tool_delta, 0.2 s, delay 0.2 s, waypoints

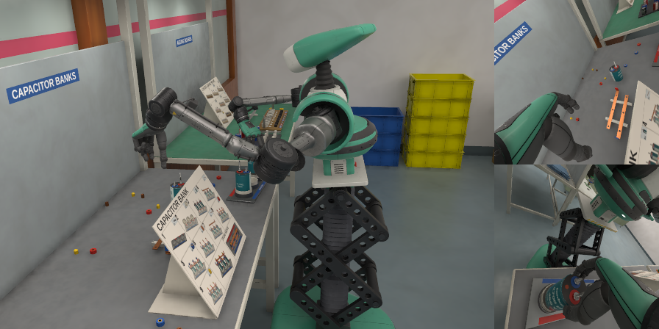R 15 638 1851, -1 100 1, 67 1 -74, 57, tips 16 11 124, 24 83 126, 6 83 125, -10 43 56, -22 42 51. L -280 439 1212, 0 100 1, 64 1 -77, 73, tips 15 -3 125, 24 -91 126, 6 -91 126, -10 -40 66, -21 -39 59. Base. Camera 784, -1 36 93, 100 3 0

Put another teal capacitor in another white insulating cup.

R503502504500501500486t501530494i499485498m500485496r500500500l501499501 L499500500500500501499t500500500m500500500r500500500l499500499 B500501500
